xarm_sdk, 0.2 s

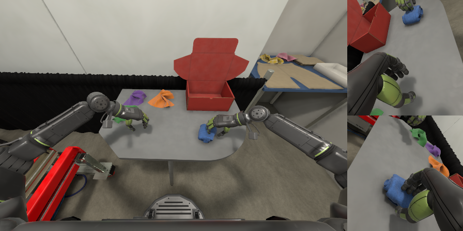R 447 -221 835, 5 12 -99, 31 94 13, 37, tips 15 21 124, 21 73 125, 4 73 126, -13 74 122, -28 76 109. L 453 176 878, 0 0 -100, -37 93 0, 41, tips 15 -19 124, 21 -75 125, 4 -75 125, -13 -75 122, -28 -77 109. Base. Head 0 48. Camera 101 0 1361, 67 0 -74, 0 -100 0
right.set_servo_cartesian([446.7, -220.7, 835.4, 172.3, 0.4, 161.9])
right.set_gripper_position(327)
right.move_thumb(15.0, 21.0, 124.2)
right.move_index(21.3, 73.0, 125.5)
right.move_middle(3.6, 72.8, 125.5)
right.move_ring(-12.6, 73.7, 121.8)
right.move_little(-27.6, 75.5, 109.2)
left.set_servo_cartesian([452.5, 176.1, 878.4, -179.9, -0.2, -158.3])
left.set_gripper_position(360)
left.move_thumb(14.7, -19.1, 124.4)
left.move_index(20.7, -74.6, 125.4)
left.move_middle(3.9, -74.9, 125.4)
left.move_ring(-12.7, -75.1, 121.6)
left.move_little(-27.5, -76.7, 109.0)
base.move(0.0, 0.0, 0.0)
head.move(-0.1, 47.9)

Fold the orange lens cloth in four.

right.set_servo_cartesian([446.8, -220.1, 837.5, 173.3, 0.4, 161.9])
right.set_gripper_position(337)
right.move_thumb(15.1, 20.6, 124.2)
right.move_index(21.2, 73.1, 125.5)
right.move_middle(3.6, 73.0, 125.5)
right.move_ring(-12.5, 73.0, 121.8)
right.move_little(-27.5, 75.1, 109.2)
left.set_servo_cartesian([452.5, 176.3, 878.4, -179.9, -0.3, -158.4])
left.set_gripper_position(363)
left.move_thumb(14.8, -19.1, 124.4)
left.move_index(20.7, -74.6, 125.3)
left.move_middle(3.9, -75.1, 125.3)
left.move_ring(-12.7, -75.2, 121.6)
left.move_little(-27.4, -77.2, 109.0)
